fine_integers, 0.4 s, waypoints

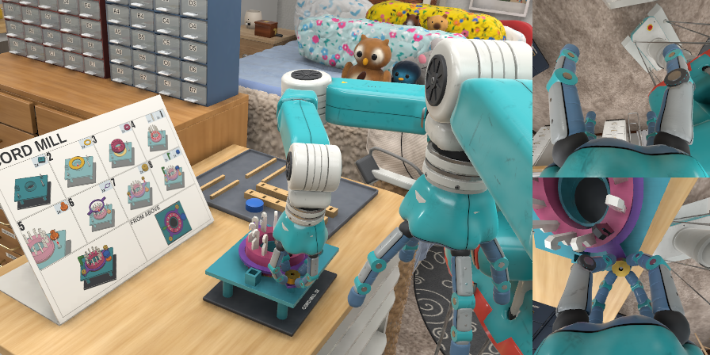R 379 -166 834, 4 -17 -98, -48 86 -17, 23, tips 0 -19 124, 18 0 123, 0 18 123, -18 0 124. L 304 160 1045, 0 0 -100, 0 -100 0, 126, tips 0 73 123, 73 0 123, 0 -73 123, -73 0 123. Base. Camera 520 581 1380, -10 -89 -44, -99 9 5
37897,-16593,83417,7805,-30250,2799,2321,0,-1888,12394,1838,0,12320,0,1773,12287,-1792,0,12381,30352,16002,104474,-31413,4,13,12610,0,7273,12312,7278,0,12309,0,-7278,12309,-7280,0,12308,0,0,0

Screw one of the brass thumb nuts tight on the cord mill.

37922,-16637,83363,17918,-24845,2621,3510,0,-2388,12294,2341,0,12356,0,2302,12310,-2375,0,12311,30364,16000,104471,-31413,3,3,12610,0,7273,12312,7278,0,12309,0,-7278,12309,-7280,0,12308,1,-17,2
